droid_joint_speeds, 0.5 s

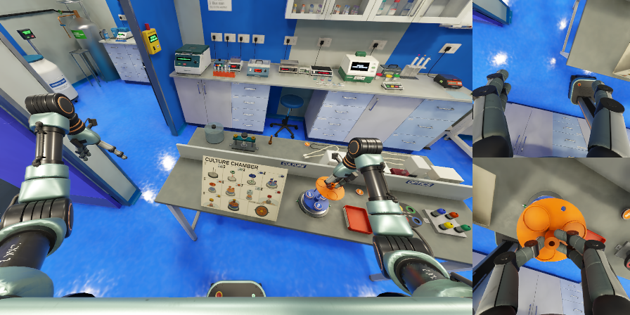R joints 23 31 86 31 -109 72, 513 -432 199, 0 0 -100, 27 -96 0, 12, tips 0 -16 145, 12 12 146, -12 13 146. L joints 44 40 72 32 -113 77, 563 534 336, 9 3 -100, 0 -100 -3, 126, tips 0 75 145, 12 -74 147, -12 -74 147. Torso joints 928. Base. Head 0 48. Camera 134 1 808, 67 0 -75, 0 -100 0

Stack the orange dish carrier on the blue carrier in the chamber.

[-0.02, -0.09, 0.00, -0.09, 0.03, 0.01, 1.00, 0.000, 0.000, 0.000, 0.000, 0.000, 0.000, 0.000, 0.000, 0.000, 0.00, 0.00, -0.01, 0.00, 0.00, 0.00, 0.00, 0.000, 0.000, 0.000, 0.000, 0.000, 0.000, 0.000, 0.000, 0.000, 0.000, 0.000, 0.000, 0.000, 0.00, 0.00]
